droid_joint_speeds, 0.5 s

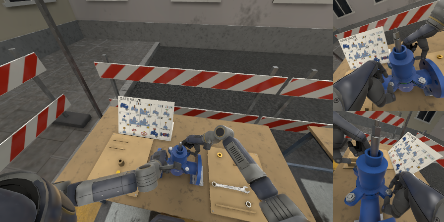R joints 33 38 -63 69 70 -70 -36, 476 -50 895, -30 17 -94, 51 86 -1, 14, tips 17 27 107, 17 67 108, 7 43 74, -10 40 66, -21 39 59. L joints 66 35 -127 116 -9 -72 95, 379 51 924, 9 -32 -94, -96 -26 -1, 13, tips 18 -27 107, 17 -67 107, 6 -43 74, -10 -40 66, -22 -39 59. Torso joints 700. Base. Camera 114 12 1565, 70 12 -70, 17 -99 0

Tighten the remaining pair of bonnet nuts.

[-0.27, 0.27, 0.01, -0.41, 0.34, -0.25, -0.55, 0.86, 0.000, 0.000, 0.000, 0.000, 0.000, 0.000, 0.000, 0.000, 0.000, 0.000, 0.000, 0.000, 0.000, 0.000, 0.000, 0.00, 0.00, 0.00, 0.00, 0.00, -0.01, 0.00, 0.86, 0.000, 0.000, 0.000, 0.000, 0.000, 0.000, 0.000, 0.000, 0.000, 0.000, 0.000, 0.000, 0.000, 0.000, 0.000, -0.001, 0.000, 0.000, 0.000]
